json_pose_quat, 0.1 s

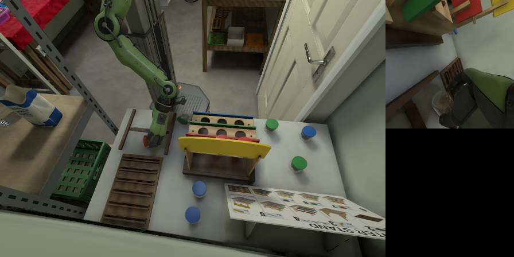R 192 -632 50, -53 -22 -82, 39 -92 0, 55, tips 14 12 124, 24 82 126, 6 82 125, -10 41 65. Base. Camera 511 -930 741, -21 48 -85, 95 32 -6
{"arm": {"position": [0.192, -0.632, 0.050], "rotation": [0.060, 0.936, 0.187, -0.293], "gripper": 0.055, "thumb": [0.014, 0.012, 0.124], "index": [0.024, 0.082, 0.126], "middle": [0.006, 0.082, 0.125], "ring": [-0.010, 0.041, 0.065]}, "base": [0.000, 0.000, 0.000]}

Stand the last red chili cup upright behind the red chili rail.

{"arm": {"position": [0.193, -0.630, 0.057], "rotation": [0.077, 0.942, 0.200, -0.260], "gripper": 0.056, "ring": [-0.010, 0.040, 0.066]}}
